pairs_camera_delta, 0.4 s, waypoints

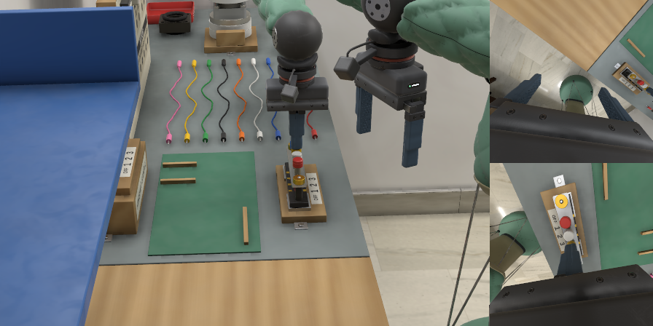R 97 -40 1532, 2 88 47, -100 3 -1, 0. L 203 -32 1172, 3 88 47, -41 -42 81, 110. Camera 790, -2 -88 -47

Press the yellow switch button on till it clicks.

R: position x=+0 y=+14 z=+7 rotation rx=+0.2 ry=+0.1 rz=-0.2 | L: position x=+0 y=+0 z=+0
